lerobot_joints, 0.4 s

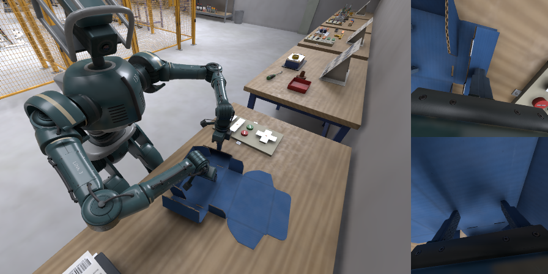R joints 71 24 -88 93 83 -62 -26, 445 24 18, -1 43 -90, -100 -3 0, 84. L joints 84 44 -94 104 83 -84 62, 447 179 57, 0 1 -100, -2 100 1, 0. Torso joints 335. Base. Camera 632 -442 697, -29 69 -67, 90 43 5
{"right_j1.pos": 71.1, "right_j2.pos": 24.0, "right_j3.pos": -87.9, "right_j4.pos": 93.0, "right_j5.pos": 82.9, "right_j6.pos": -62.2, "right_j7.pos": -25.6, "right_grip.pos": 76, "left_j1.pos": 83.5, "left_j2.pos": 43.5, "left_j3.pos": -93.7, "left_j4.pos": 103.9, "left_j5.pos": 83.4, "left_j6.pos": -84.0, "left_j7.pos": 61.9, "left_grip.pos": 0, "t1.pos": 334.7, "forward.pos": 0.0, "left.pos": 0.0, "turn_left.pos": 0.0}

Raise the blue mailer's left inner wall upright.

{"right_j1.pos": 70.4, "right_j2.pos": 23.9, "right_j3.pos": -88.8, "right_j4.pos": 93.0, "right_j5.pos": 81.1, "right_j6.pos": -61.3, "right_j7.pos": -25.0, "right_grip.pos": 77, "left_j1.pos": 79.3, "left_j2.pos": 48.0, "left_j3.pos": -94.9, "left_j4.pos": 102.8, "left_j5.pos": 80.2, "left_j6.pos": -79.6, "left_j7.pos": 57.0, "left_grip.pos": 0, "t1.pos": 334.1, "forward.pos": -0.1, "left.pos": 0.1, "turn_left.pos": 0.0}
